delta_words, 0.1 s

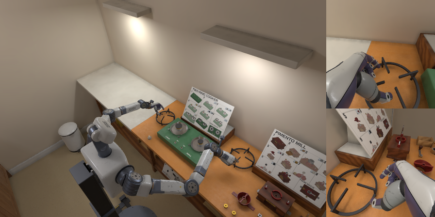R 355 1345 932, 43 82 38, 67 0 -74, 36, tips 15 11 124, 15 82 126, 6 43 74, -10 40 66, -22 40 59. L -168 1368 1529, 53 81 -23, -40 0 -92, 47, tips 15 -4 124, 15 -89 125, 6 -44 74, -10 -41 66, -21 -39 60. Base. Camera 2323, -7 66 75, 99 11 0

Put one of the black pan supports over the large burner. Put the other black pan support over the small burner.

R right 4 down 1 near 24 cw 2 open 1t500500500m500500500r500500500l500500499 L right 22 near 9 cw 1 close 1t500500500m500500500l500500500 B500500513
